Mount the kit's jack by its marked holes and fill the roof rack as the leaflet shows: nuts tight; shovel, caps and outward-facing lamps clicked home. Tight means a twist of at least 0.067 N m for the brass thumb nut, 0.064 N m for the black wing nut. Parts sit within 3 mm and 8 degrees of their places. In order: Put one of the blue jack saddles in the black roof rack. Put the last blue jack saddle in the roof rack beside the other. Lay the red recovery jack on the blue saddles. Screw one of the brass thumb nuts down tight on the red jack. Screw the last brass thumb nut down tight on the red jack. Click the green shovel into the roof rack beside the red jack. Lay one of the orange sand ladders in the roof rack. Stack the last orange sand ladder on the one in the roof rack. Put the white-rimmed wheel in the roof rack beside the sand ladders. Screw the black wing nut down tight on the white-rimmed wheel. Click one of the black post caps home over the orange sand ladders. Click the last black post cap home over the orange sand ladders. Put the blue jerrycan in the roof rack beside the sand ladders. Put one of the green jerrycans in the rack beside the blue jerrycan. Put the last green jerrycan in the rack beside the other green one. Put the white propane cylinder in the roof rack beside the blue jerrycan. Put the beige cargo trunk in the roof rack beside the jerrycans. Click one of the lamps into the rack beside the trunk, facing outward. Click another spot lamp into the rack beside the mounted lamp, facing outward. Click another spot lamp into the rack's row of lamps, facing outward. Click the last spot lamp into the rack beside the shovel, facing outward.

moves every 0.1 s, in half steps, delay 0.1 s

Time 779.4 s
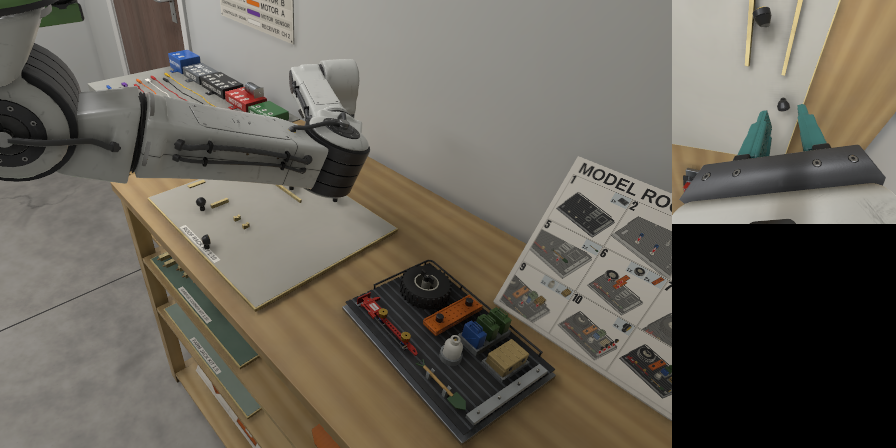C536 R501642486500600500541500591038e497581401

hold
hold
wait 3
R498512499500496500500
R498524499500492500500
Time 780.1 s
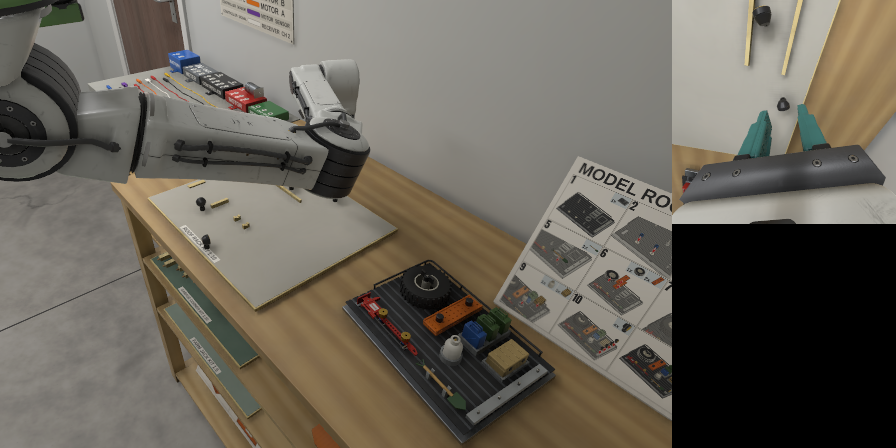C536 R501642486500600500540500592038e497581400

R498532499500492500500
R498534499
R500534497
R500530500
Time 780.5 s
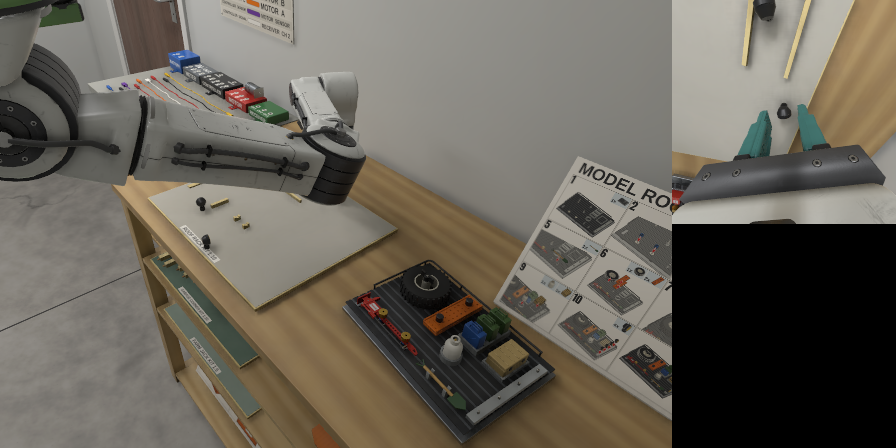C536 R501649486500600500536500593038e496584400

R500522500
R500514500500500500472
R500508500
R500504500
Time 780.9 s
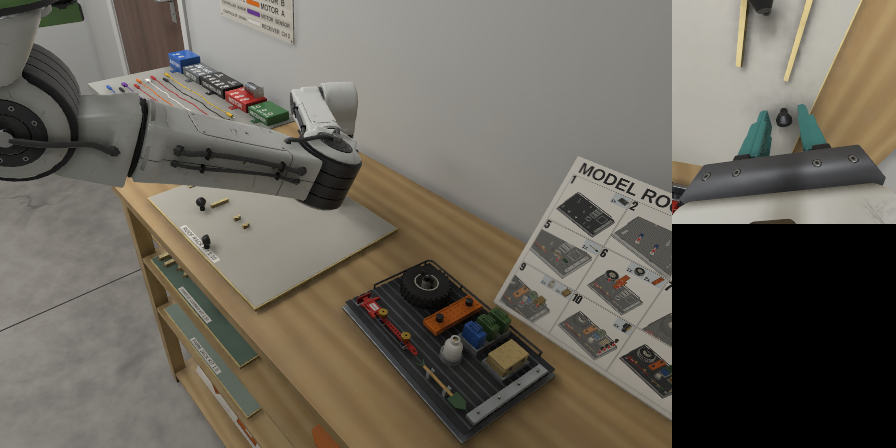C536 R501654486500600500536500593038e495586401

R500502500
hold
hold
hold
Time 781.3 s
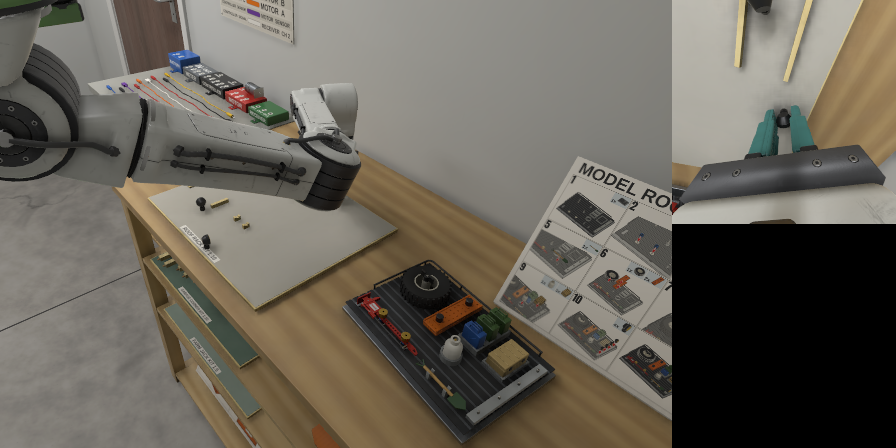C536 R501654486500600500536500593021e494586401

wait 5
R498476499e510484495
R498452499
R504428495
R509422487500502500500
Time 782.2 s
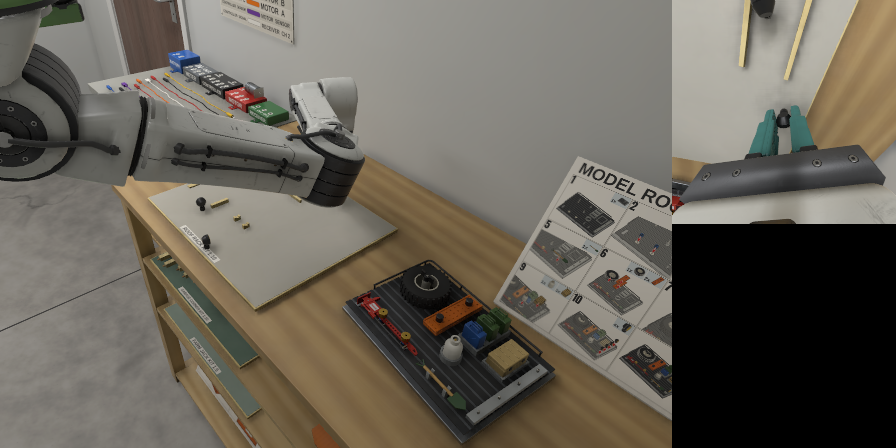C536 R501649486500600500536500593021e496584400

R530432454500508500500e531474453
R549454420500512500500e536486423
R567476396499514502500e533498401
R571490386499516502500e526506395
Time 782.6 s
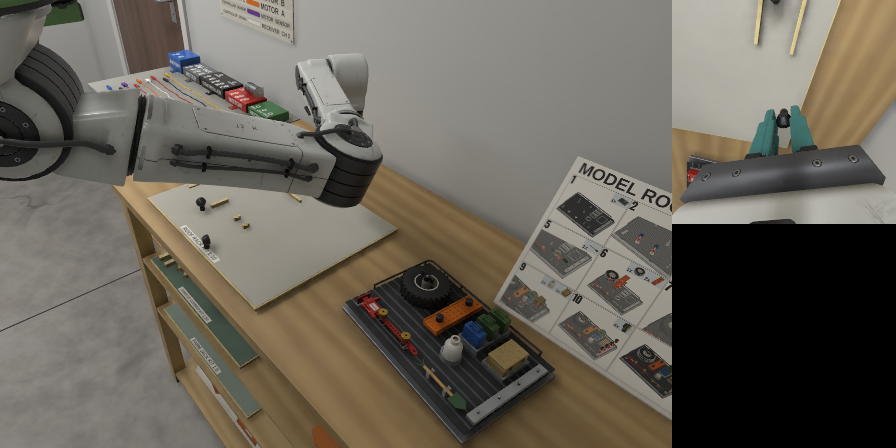C536 R507636477501600501541499591021e502579391

R573496383499516502500e519508394
R573498383500516500500e512506396
R572498385500516500500e506502402
R572496385500516500500e501500408
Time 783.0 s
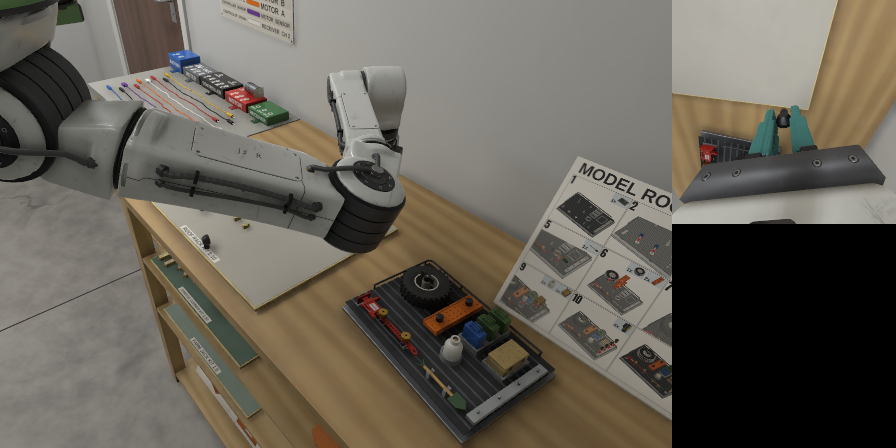C536 R522635453500600501551499586021e507581368

R572496385499516502500e497498412
R573496386500518500500e493496417
R573496386498518499500e489494421
R573496383498516499500e488492428
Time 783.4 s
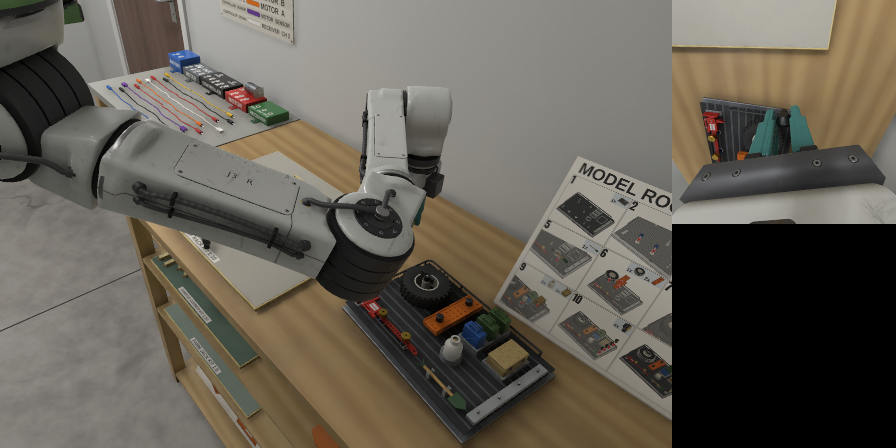C536 R538634429500600501561500579021e507580349

R573496383500516500500e487492436
R572496385500516500500e488492444
R572496385500516500500e490486451
R572496385498516499500e492484458
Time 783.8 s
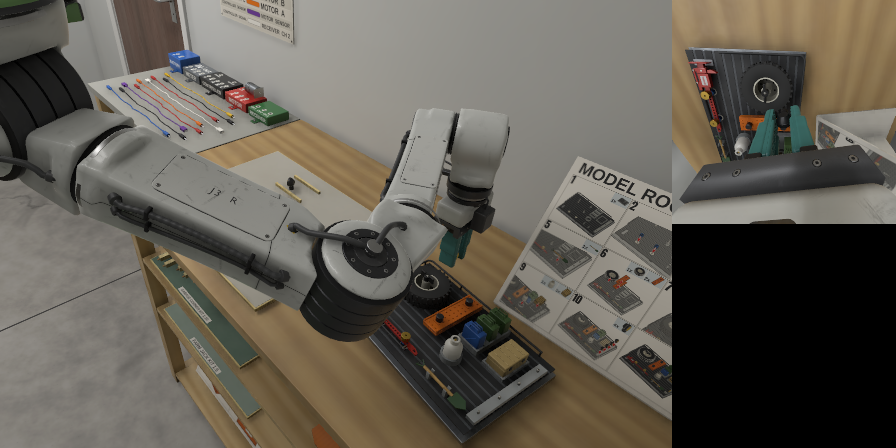C536 R554633405500600501570500571021e504579335

R573496383498516499500e493482465
R573498386500516500500e496484475
R573500386500516500500e500482484
R567510394498516499500e502486494
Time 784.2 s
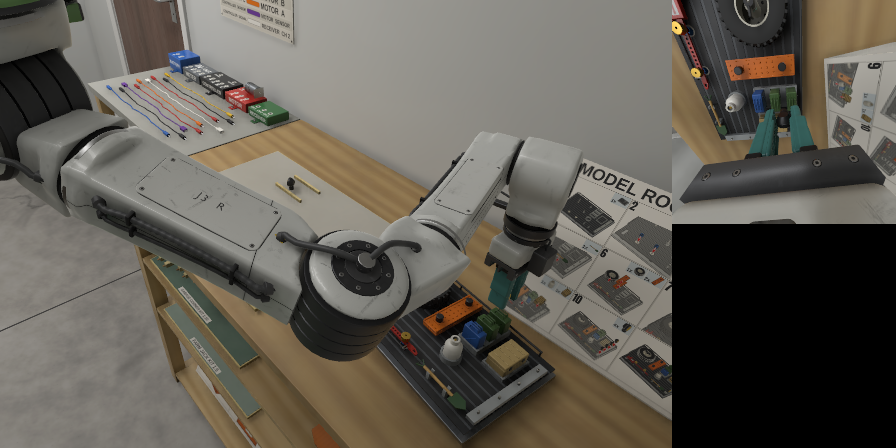C536 R570633381500600501578500563021e503575328

R548534425498512499500e500502506
R526556459498506499500e498518514
R510558485e497526516
R503544497e496520510
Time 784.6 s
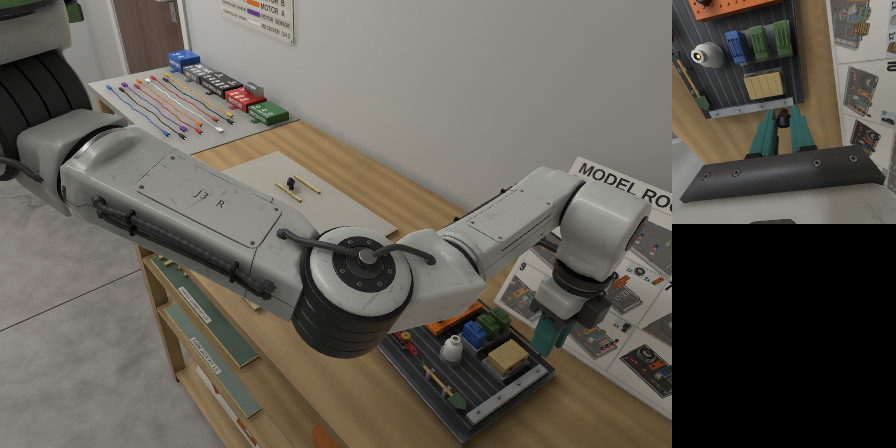C536 R581639365500600500583500556021e503575328

R499524502e499510504
hold
hold
hold
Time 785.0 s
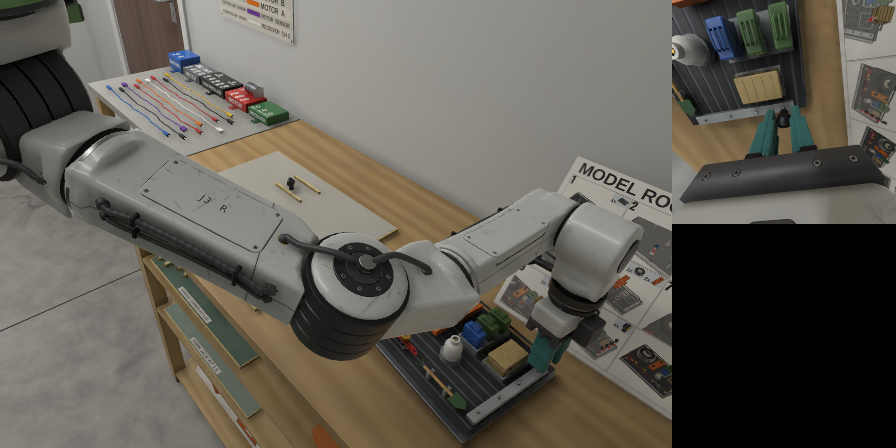C536 R581645364500600500583500556021e503578330

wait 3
R500502500
R500504500
R499506502
R499506502
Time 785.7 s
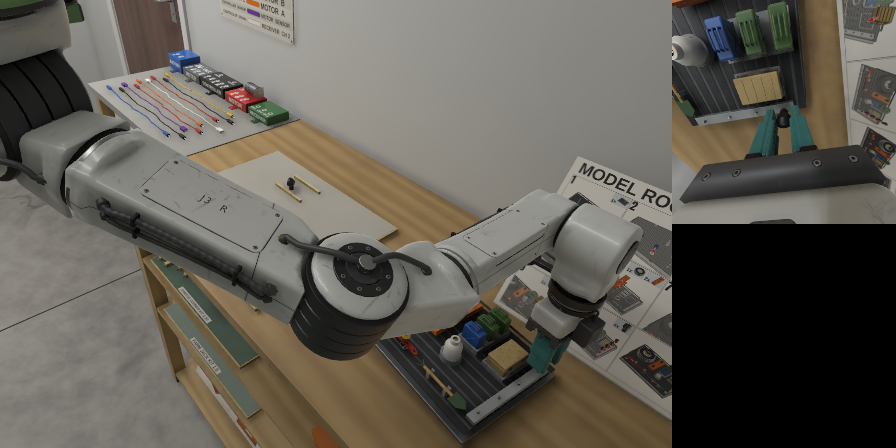C536 R581646364500600500583500556021e503578330

R500506500
R500506500
R500506500
R500508500
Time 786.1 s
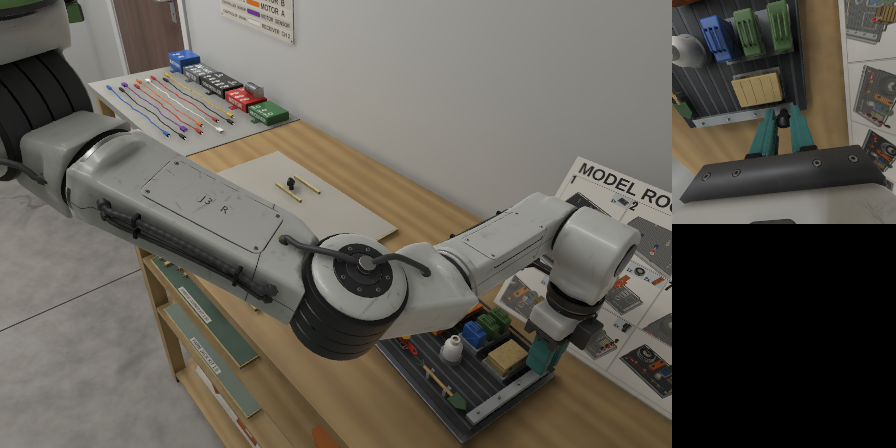C536 R581647365500600500583500556021e503579330

R500510500
R500514500
R500518500
R500524500
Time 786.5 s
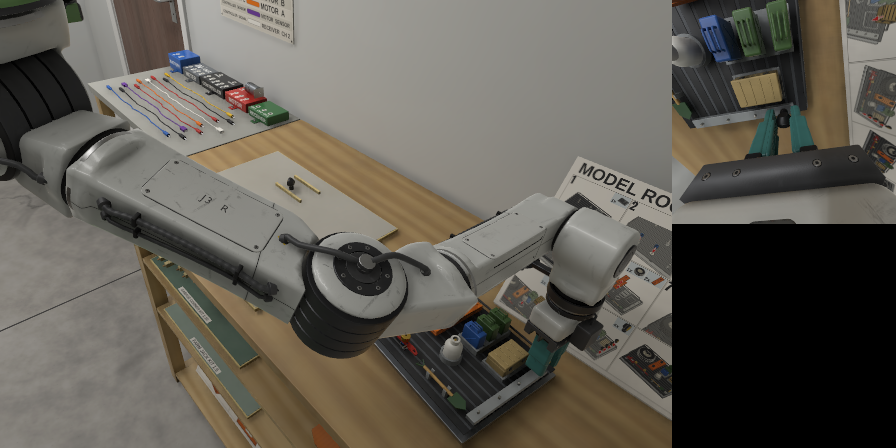C536 R581648364500600500583500556021e503579331

R500516500
R499518502
R499520502
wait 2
R499510502
R499502502502500501510
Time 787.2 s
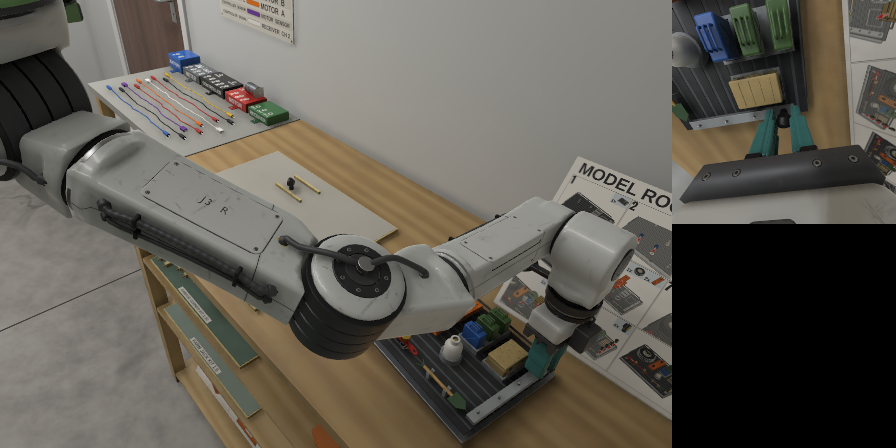C536 R581649364500600500583500556021e503580331

R499500502502500501509
hold
hold
R500498500
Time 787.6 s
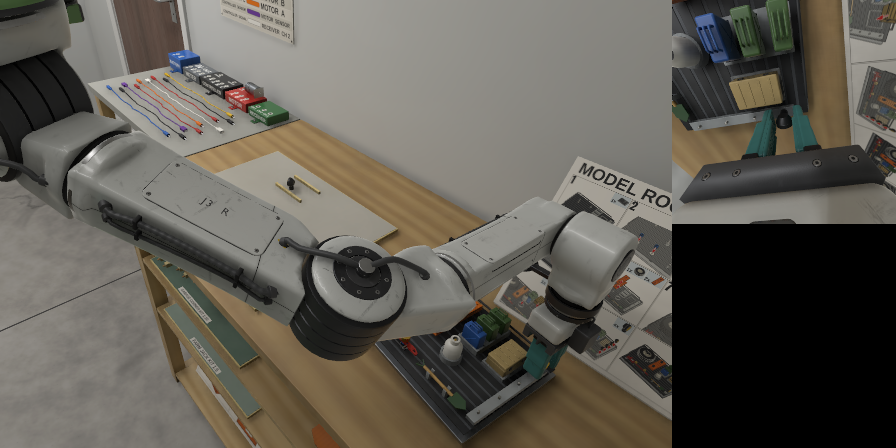C536 R581649365500600500583500556030e503580331

hold
hold
hold
R501476498
R497452503500498500508
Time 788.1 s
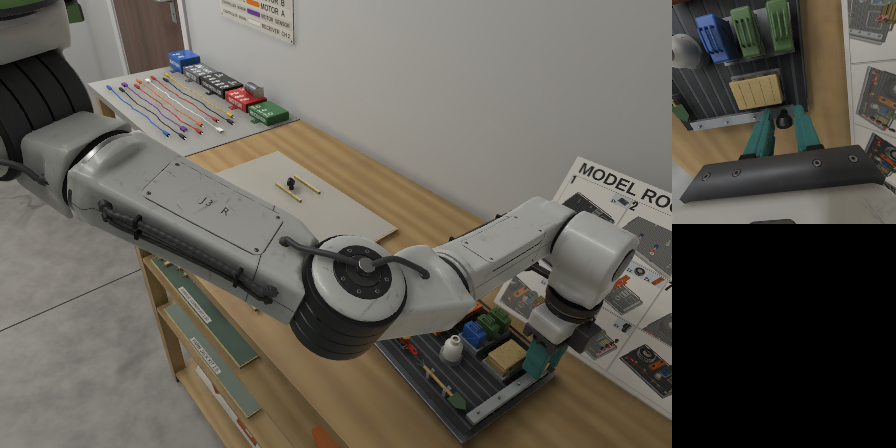C536 R581649365499600500583500556030e503580331

R484436521500484500500e498470475
R465438546500464500500
R441458573500440500500
R423486597500422500500e495504490
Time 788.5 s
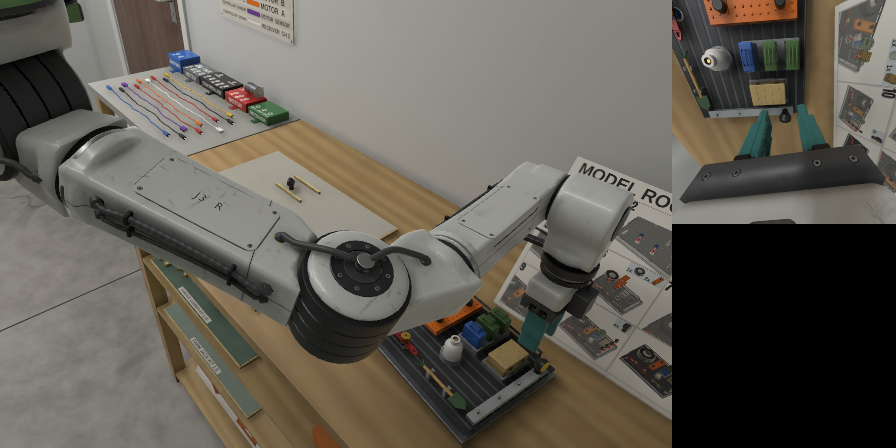C536 R576636371500600500572500570038e503575327

R415500609500414500500e500504503
R414502610499412502500e505502515
R412504612500410503500e510502525
R412504612500410503500e513500533
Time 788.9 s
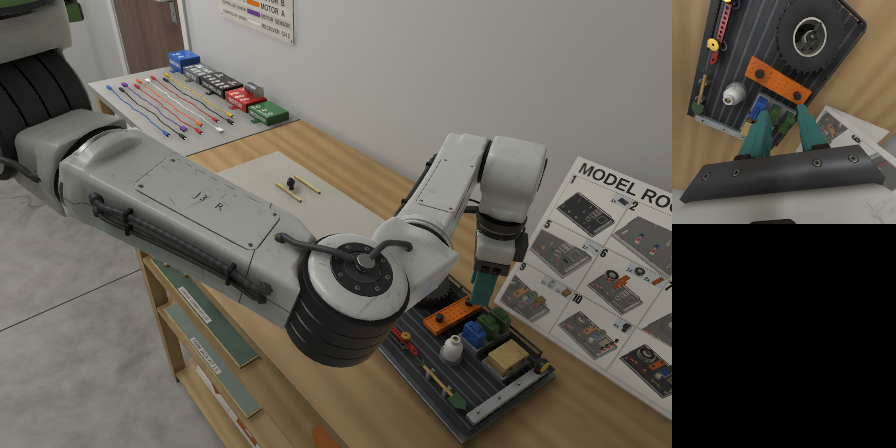C536 R558636393501600500518500598038e502576327

R412504609502412501500e517498541
R414502610502412501500e517494547
R414502610500412500500e519494560
R415502609500412500500e521490569
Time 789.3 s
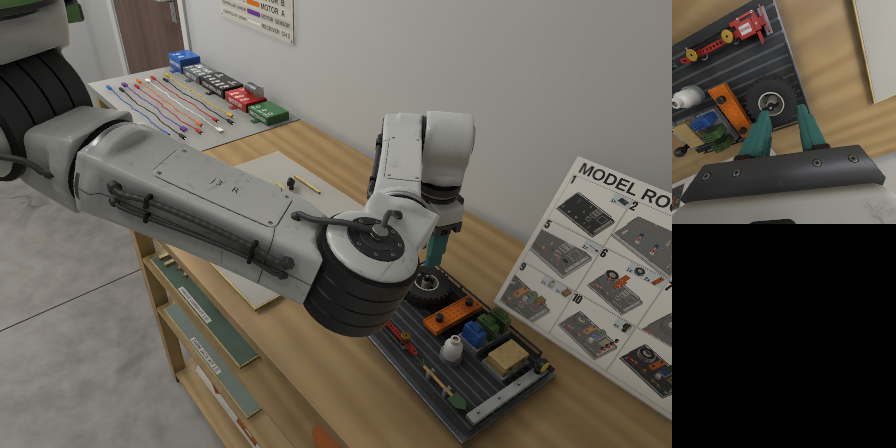C536 R539636416500600500454500589038e505575335

R415502609500412500500
R415502609500414503500
R414502610502414501500e513490594
R415502609500412500500e509486599
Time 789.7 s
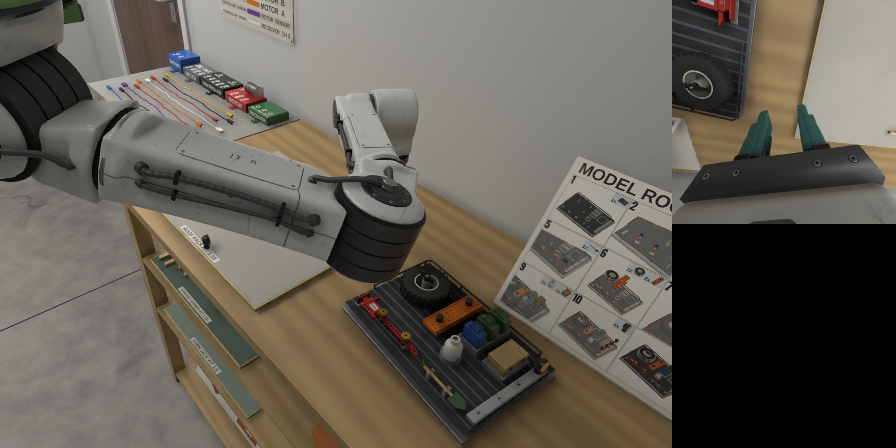C536 R521637439500600500410500544038e509574351

R415502609500412500500e502486603
R415502609500412500500e494490609
R415502609502412501500e487488611
R414502610502412501500e479488615
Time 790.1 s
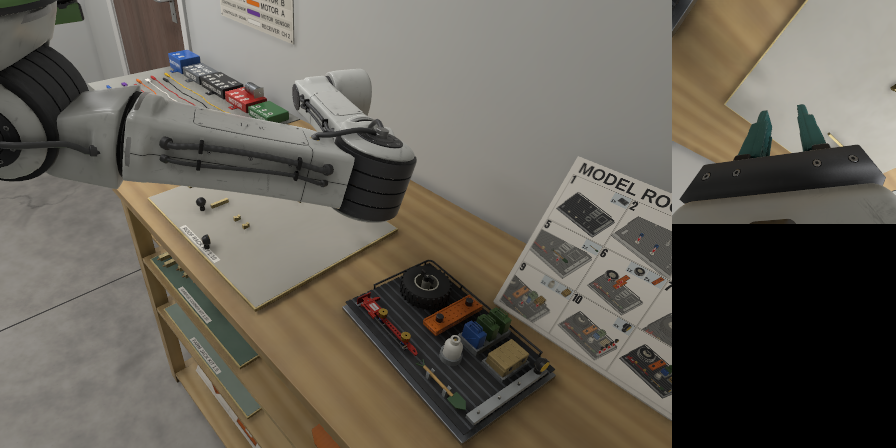C536 R503638461500600499402500480038e509571373

R415500609500412500500e471486615
R415502609500412500500e461488614
R415504609502412501500e452488612
R420508603502418501500e444492606
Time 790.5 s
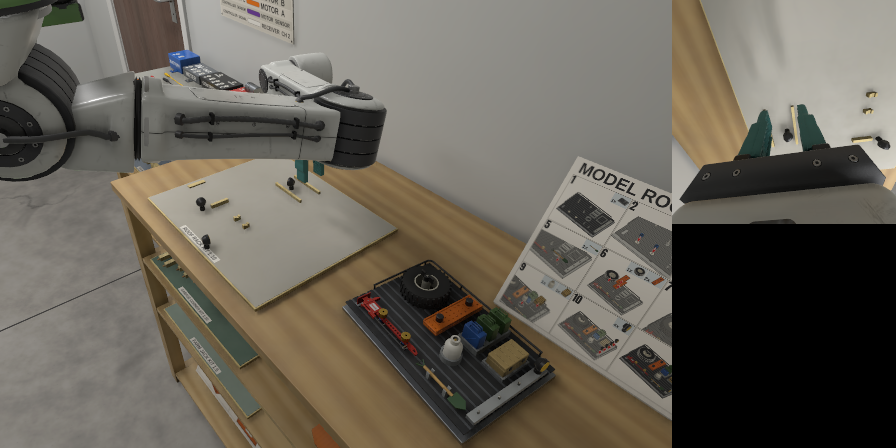C536 R484638484500600499433499425038e503568398

R442516572501442498500
R470522537501470498500
R492516512503488500500
hold
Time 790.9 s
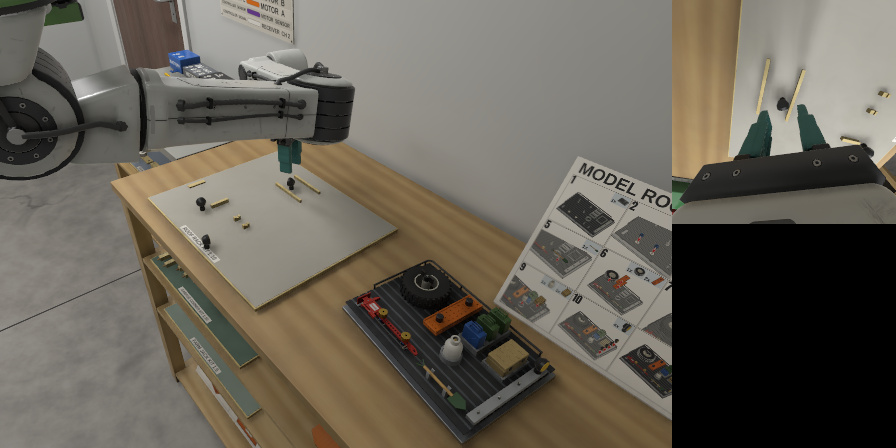C536 R473642497500600499464499407038e493568415

hold
hold
hold
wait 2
R500512500
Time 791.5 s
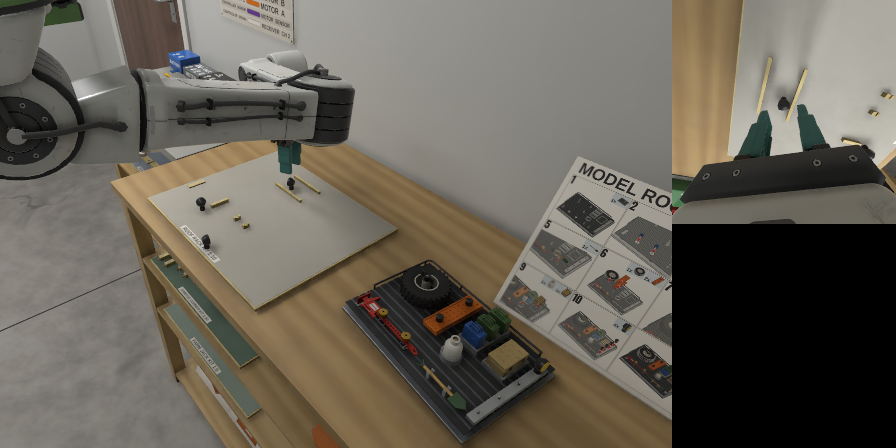C536 R473642497500600500465500406038e493569414

R502524501500498500500
R503534500
R501534498
R500532500
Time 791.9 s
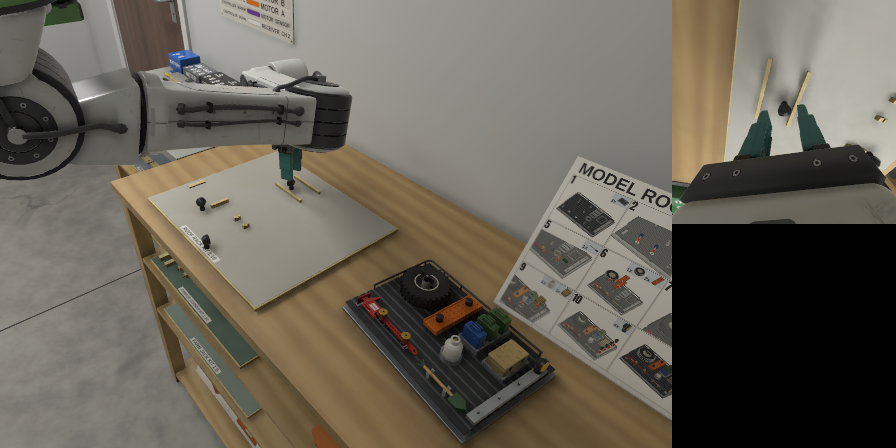C536 R474648497500600500466500406038e492571415

R499530502
R498522499
R500514500500500500472
R500508500
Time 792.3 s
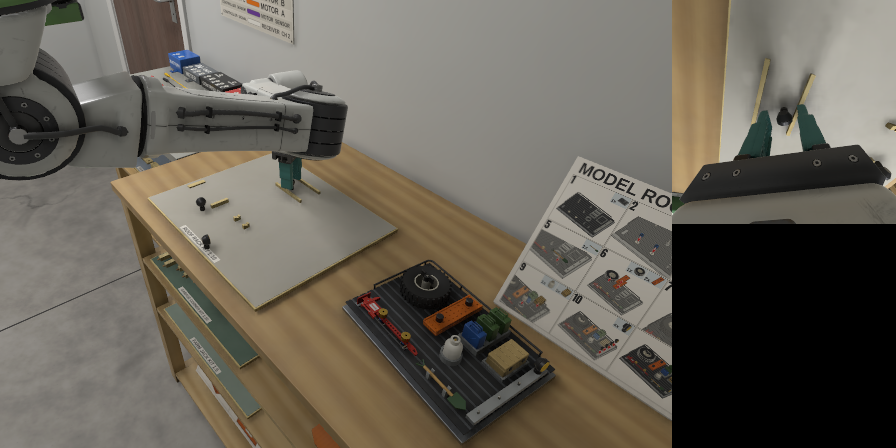C536 R474653497500600500466500406038e490575415

R500506500
hold
hold
hold
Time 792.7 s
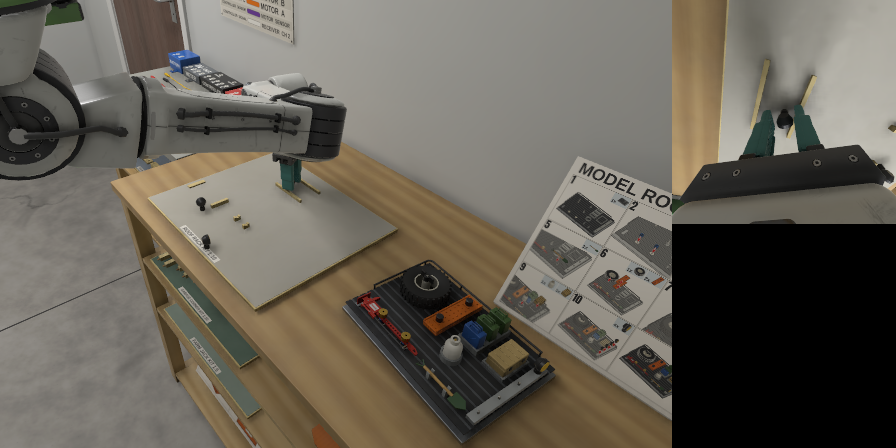C536 R474654497500600500466500406025e490576415

hold
hold
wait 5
R498476499e508480499
R498450499
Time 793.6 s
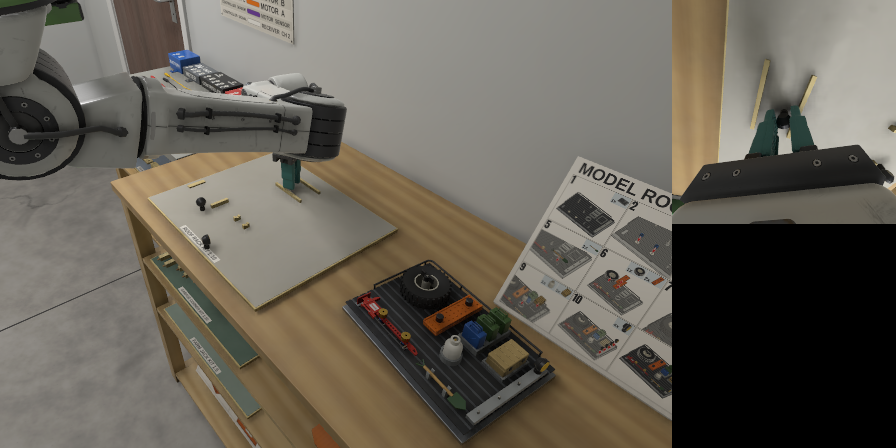C536 R474654497500600500466500406021e490576415

R504426495500504500500
R512418484499512502500
R535432448500538500500e543468448
R558458413500566500500e555484413
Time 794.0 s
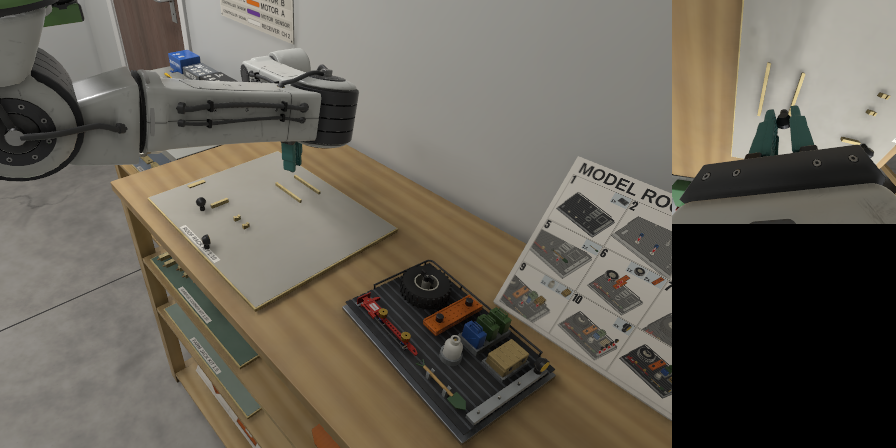C536 R476639495500600501459500409021e494568413

R575480390499584502500e557500387
R579492383499590502500e547510379
R580498379499592502500e537514376
R580498379499594502500e527514375
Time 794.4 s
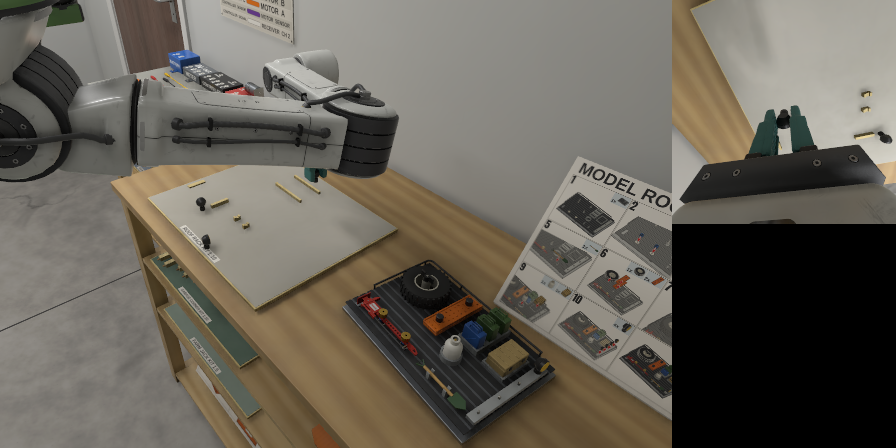C536 R492635472500600501415500448021e506567391

R580498379497594500500e517512374
R580498381497592500500e508512379
R580498381500592500500e498514381
R580498381500592500500e491514386
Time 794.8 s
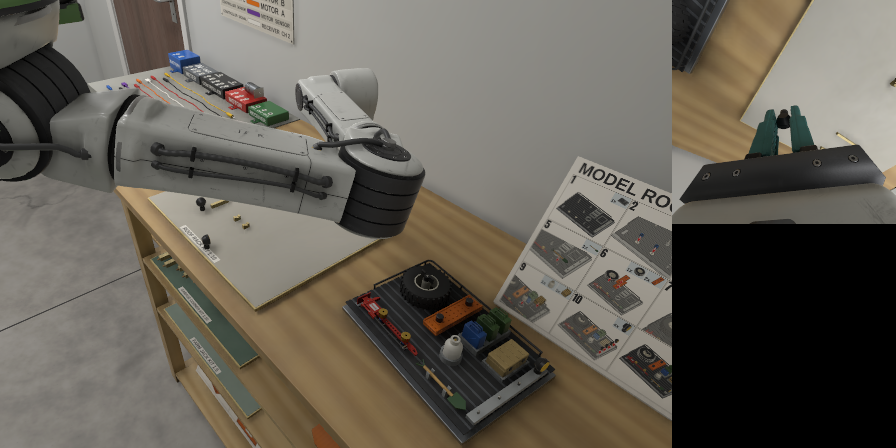C536 R509634448500600500401500513021e510570365

R580496381500592500500e485512393
R580498381499590502500e478514401
R580496381498590499500e474510408
R580496381498592499500e472510417
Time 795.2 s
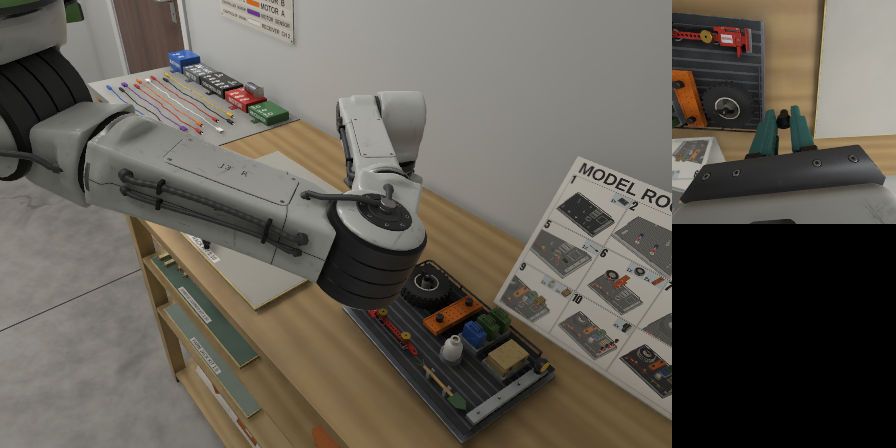C536 R527634423499600500430499572021e508573341

R580496381500592500500e471508424
R580498381500592500500e472506435
R580498381500592500500e472504444
R579496383500590500500e474506453
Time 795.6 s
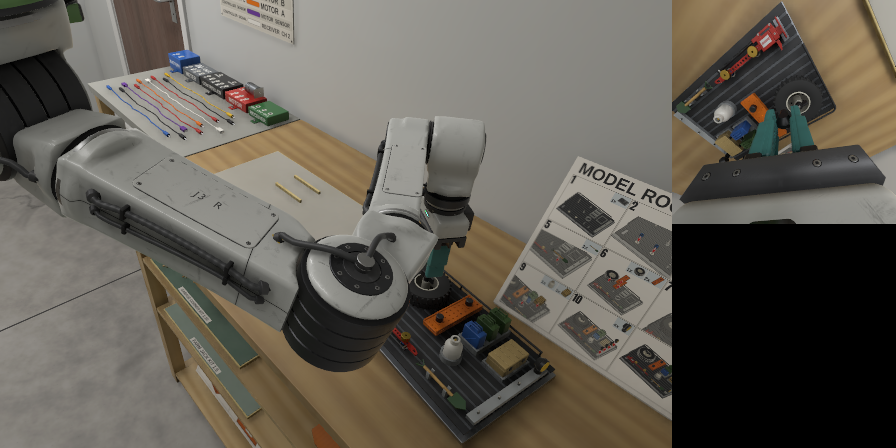C536 R544633398500600500491500600021e502575325

R580496381498590499500e479502463
R580496381498592499500e486502474
R580500381498592499500e490498481
R574510389500586500500e495500490
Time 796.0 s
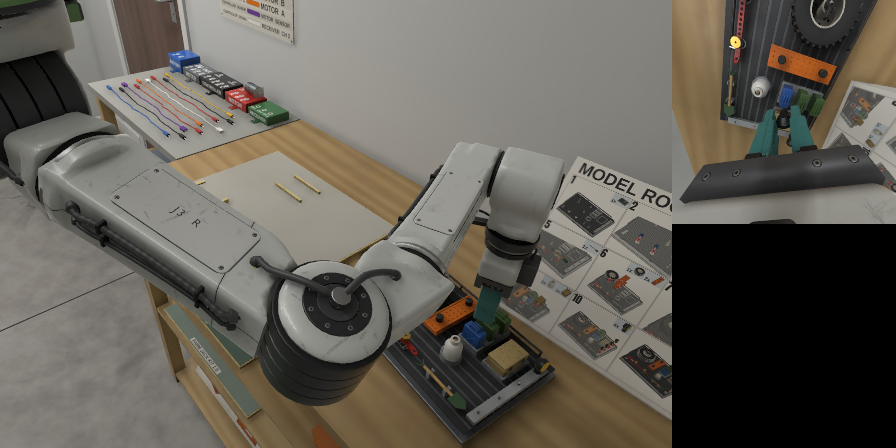C536 R562633373500600501555500583021e498575317

R554534417498562499500
R531558453498536499500
R512560484498514499500
R504546498
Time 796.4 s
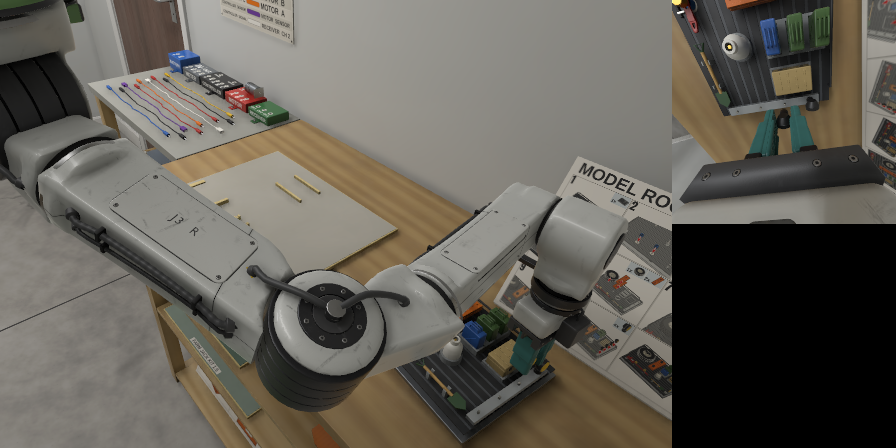C536 R572641358499600500583500555021e497578317

R500524503
hold
hold
hold
hold
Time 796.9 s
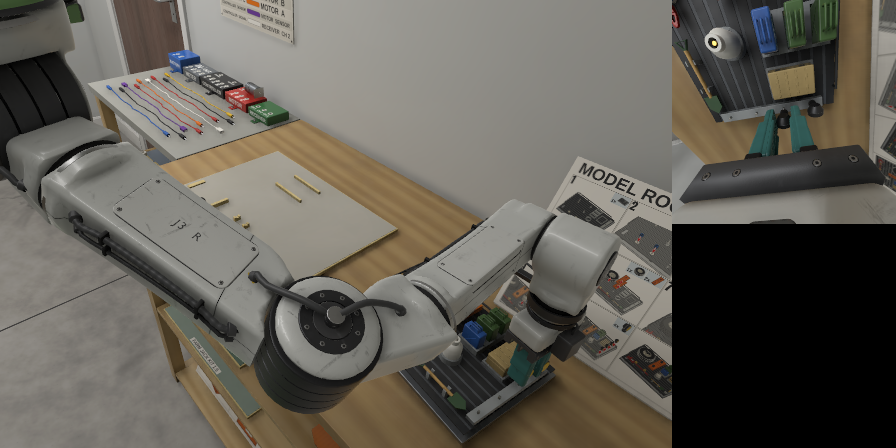C536 R572646359500600500583500555021e496581318

hold
R500500500
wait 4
R500502500
R500506500
R500506500
R500506500
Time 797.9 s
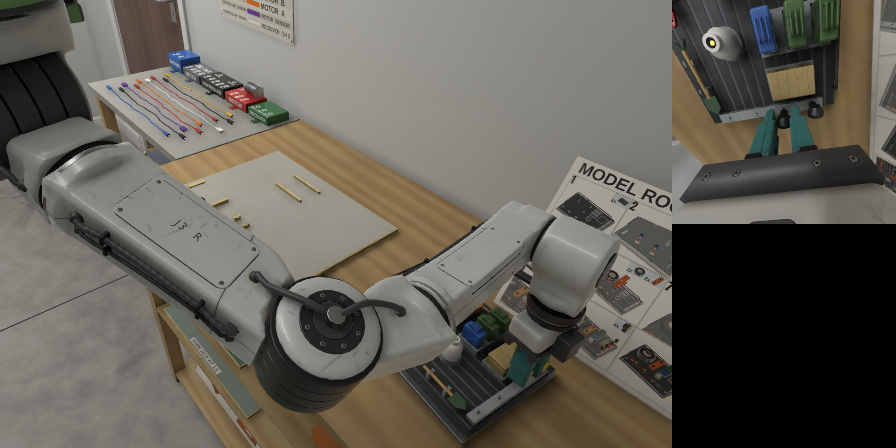C536 R572647359500600500583500555021e496581318

R498506499
R497506500
R500508500
R500510500
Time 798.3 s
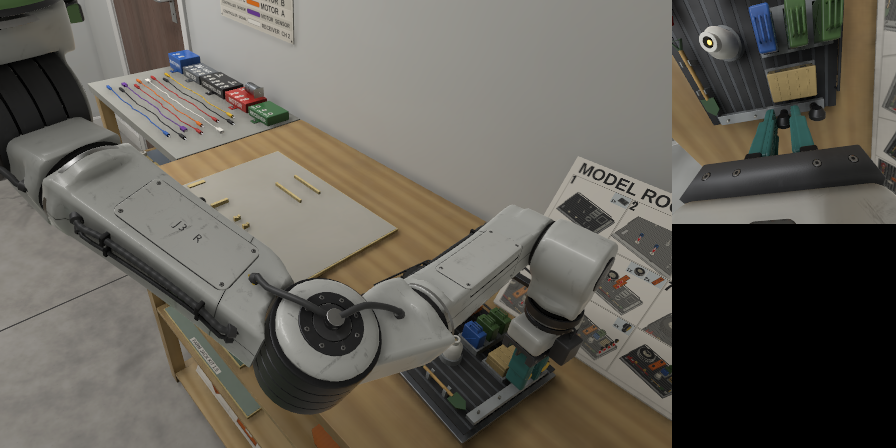C536 R572648359500600500583500555021e496582318

R500510500
R500510500
R500514500
R500518500e499502502
R500520500
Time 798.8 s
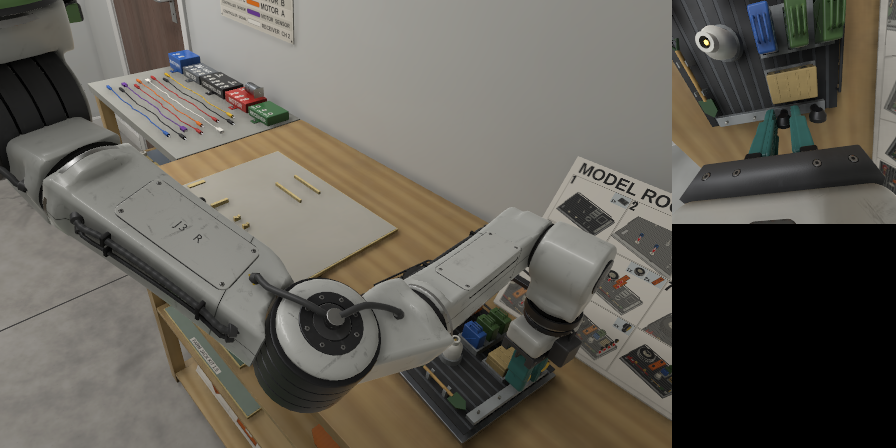C536 R572649359500600500583500556021e496583319

R500520500
hold
R500500500
hold
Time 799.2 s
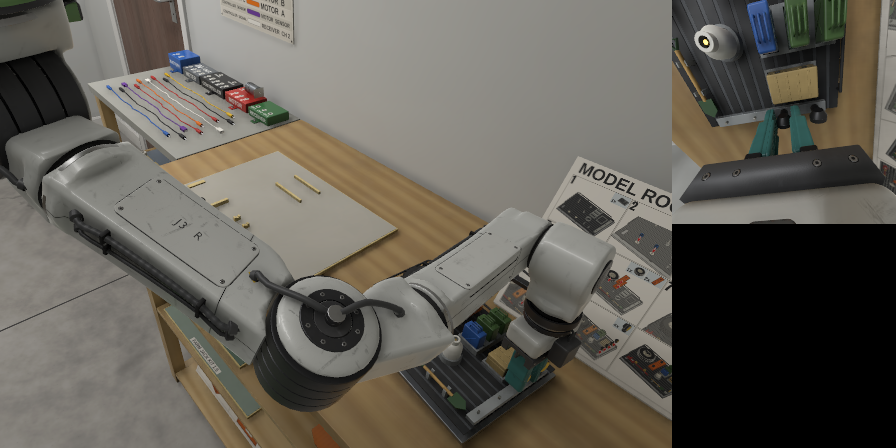C536 R572649358500600500583500556021e496582319

hold
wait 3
R500500500500500500510
R500500500500500500509
hold
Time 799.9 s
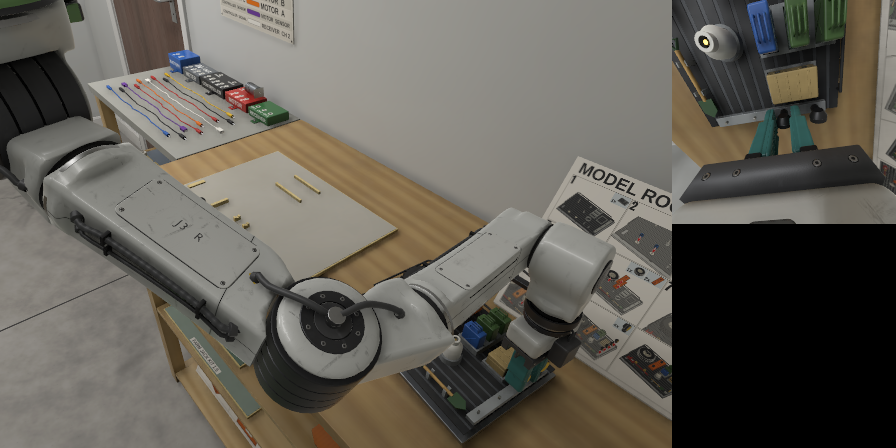C536 R572649358500600500583500556021e496582319

hold
R500500500
hold
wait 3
R500476500
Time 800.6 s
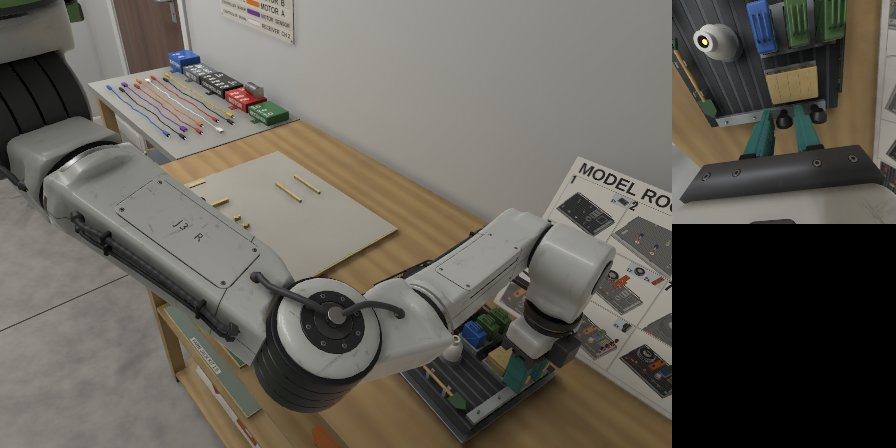C536 R572649358500600500583500555030e496582319

R496452502500500500508
R476434516500492500500
R450436536500484500500e488482468
R420458555500474500500e479496466
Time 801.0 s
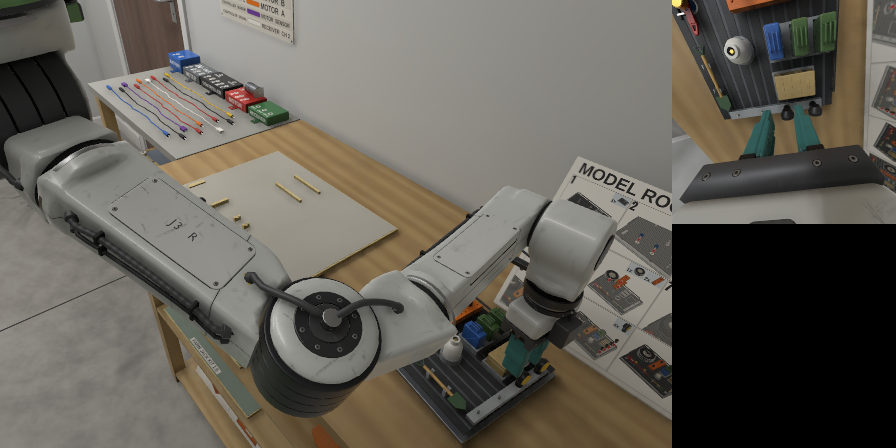C536 R568639361500600500581500559030e496580316

R395486571502466501500e473514471
R382502580502462501500e475524480
R379504580499462502500e481524488
R379506580499462502500e489522498
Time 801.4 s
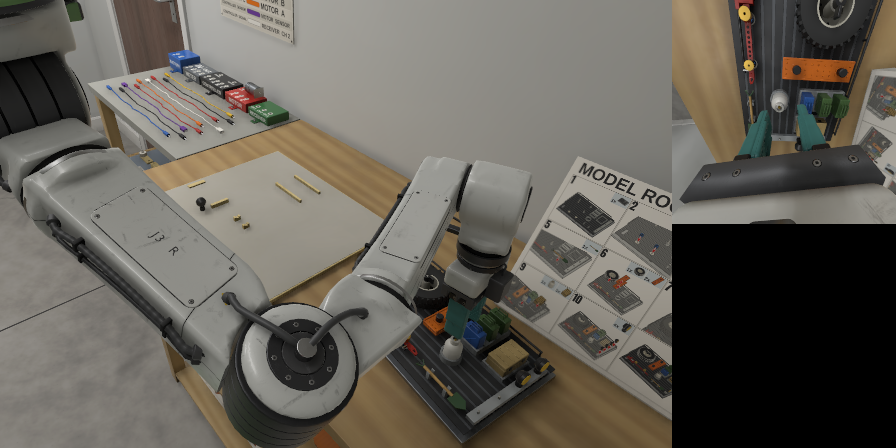C536 R547636375501600500565499576038e491581310

R381506581500462503500e495520506
R381504581500462503500e501520517
R379502583502462501500e509518526
R379504583502462501500e520504531
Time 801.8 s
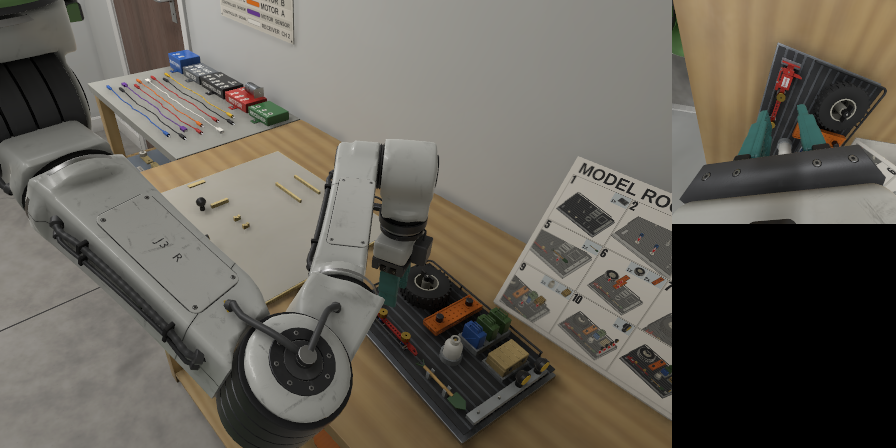C536 R522636391501600500542500591038e490585311

R380504579499460502500e537482543
R380504579499462502500e539488556
R382502580502462501500e534506573
R382502580502462501500e531520586
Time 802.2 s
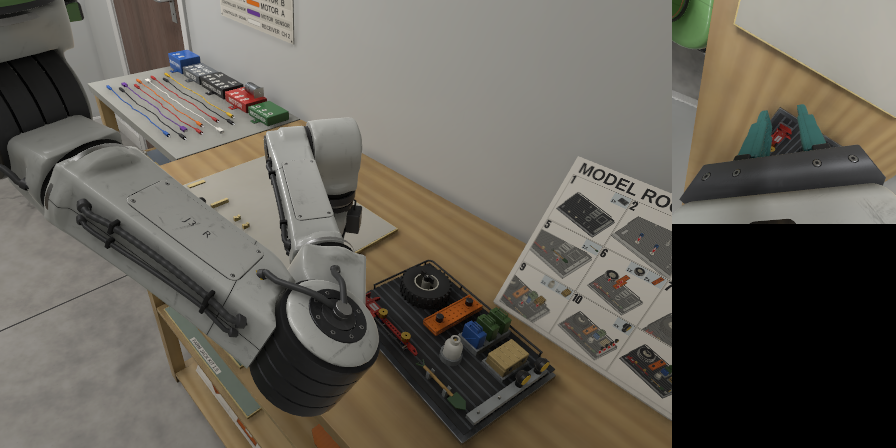C536 R496637408501600500515500599038e496584320

R382502580502462501500e529522600
R380504579499462502500e539496617
R380504576500462500500e537484628
R377502570502462501500e520496635
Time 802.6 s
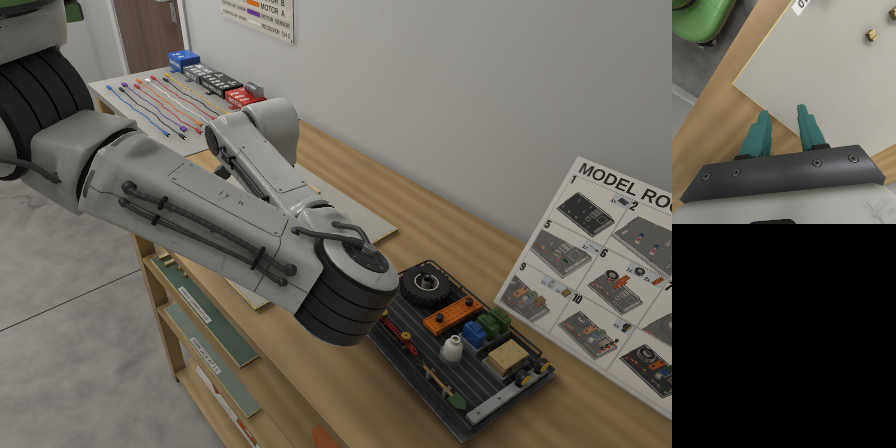C536 R471638424500600500487501599038e502587341

R374502565502462501500
R370504557502464501500
R376508548500466500500e486496640
R411516531500476500500e491482601
